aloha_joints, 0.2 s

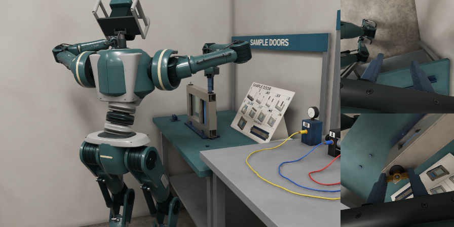R joints 118 65 -110 115 -77 91 129, 399 -295 275, 0 0 -100, 99 15 0, 41. L joints 121 65 -100 120 -70 99 -24, 360 270 332, 0 0 -100, 98 18 0, 54. Torso joints 396. Base. Camera -1251 -831 546, 88 42 -22, 42 -91 -4
[2.119, 1.136, -1.749, 2.098, -1.213, 1.735, -0.419, 0.49, 2.065, 1.139, -1.917, 2.002, -1.343, 1.584, 2.248, 0.37, 0.396, 0.000, 0.000, 0.000]

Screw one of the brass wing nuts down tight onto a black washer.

[2.119, 1.135, -1.749, 2.098, -1.213, 1.736, -0.419, 0.49, 2.063, 1.139, -1.918, 2.002, -1.345, 1.582, 2.249, 0.63, 0.396, 0.000, 0.000, 0.000]
